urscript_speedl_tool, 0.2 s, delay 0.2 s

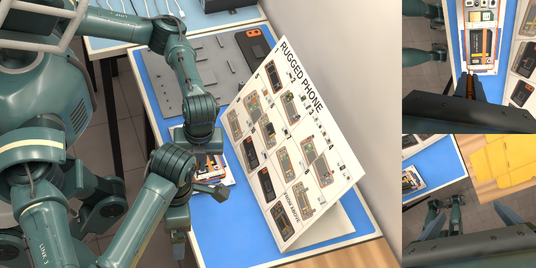R -24 1107 624, 0 100 0, 14 0 -99, 110. L 23 1277 886, 0 100 0, 100 0 3, 12. Base. Camera 1360, 2 79 61, 100 -2 0

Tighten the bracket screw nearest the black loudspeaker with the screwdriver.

speedl(in_tool([0.000, 0.000, 0.000, 0.00, 0.00, 0.00]), a=5) # right
rq_move(0) # right
speedl(in_tool([0.000, -0.002, 0.001, 0.00, 0.00, 0.00]), a=5) # left
rq_move(255) # left
set_base([0.000, 0.000, 0.00])
